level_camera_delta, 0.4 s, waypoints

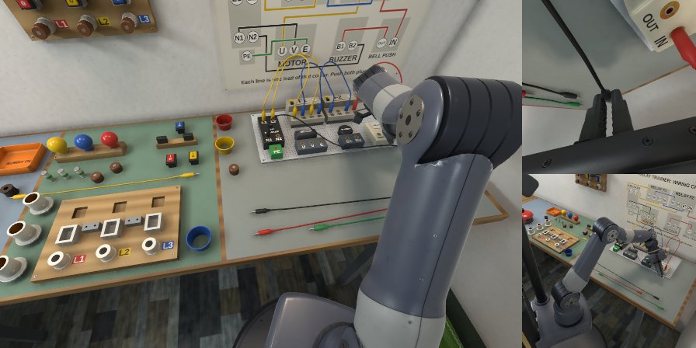R 414 474 473, 68 71 -19, 27 -1 96, 10. Base. Head 20 52. Camera 545, 0 79 61, 100 0 0

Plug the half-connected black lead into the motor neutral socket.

R488379501517532539490 B500500500
